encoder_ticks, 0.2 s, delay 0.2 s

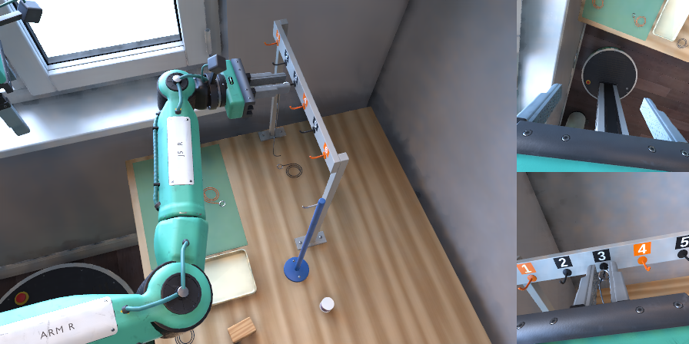R joints 70 6 -80 80 -13 -81 -95, 786 45 1207, 98 -15 -13, -15 -99 0, 16. L joints 164 25 -135 138 144 -54 66, 324 127 1290, 0 0 -100, 0 -100 0, 110. Torso joints 793. Camera 486 -447 1881, 23 43 -88, 91 -42 3
2840,2113,1141,2962,1897,1122,964,16,3915,2328,513,3619,3683,1435,2804,110,793

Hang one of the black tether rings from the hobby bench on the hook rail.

2839,2114,1140,2971,1897,1113,962,34,3916,2328,513,3619,3683,1435,2805,110,793
